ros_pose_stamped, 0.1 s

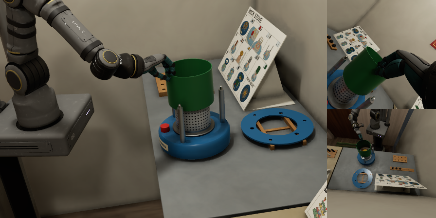R 487 12 254, 42 35 -84, 65 54 54, 0, tips 13 35 105, 21 45 106, 6 45 105. Base. Camera 679 -1088 734, -17 87 -46, 98 14 -10
pose: {position: {x: 0.4871, y: 0.0124, z: 0.2540}, orientation: {x: 0.408, y: 0.868, z: 0.257, w: 0.120}}
gripper: {position: 0.0000}
thumb: {thumb_x: 0.0128, thumb_y: 0.0349, thumb_z: 0.1046}
index: {index_x: 0.0208, index_y: 0.0451, index_z: 0.1056}
middle: {middle_x: 0.0060, middle_y: 0.0451, middle_z: 0.1047}
base: {forward: 0.0000, left: 0.0000, turn_left: 0.000}

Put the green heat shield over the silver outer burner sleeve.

pose: {position: {x: 0.4867, y: 0.0128, z: 0.2308}, orientation: {x: 0.403, y: 0.870, z: 0.256, w: 0.123}}
thumb: {thumb_x: 0.0155, thumb_y: 0.0538, thumb_z: 0.0967}
index: {index_x: 0.0179, index_y: 0.0351, index_z: 0.1015}
middle: {middle_x: 0.0046, middle_y: 0.0357, middle_z: 0.0991}
